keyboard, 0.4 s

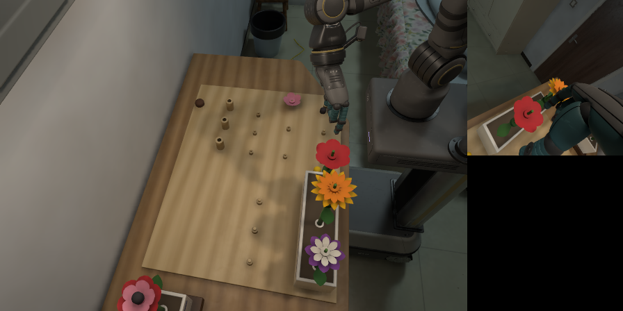R 168 561 442, 3 100 1, 11 1 -99, 43, tips 12 1 105, 13 77 105, 5 36 62. Base. Camera 878, -6 85 53, 100 7 0

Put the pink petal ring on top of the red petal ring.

> a8 f34 w70 e16 j1 x1 index 0 3 0 middle 1 0 0
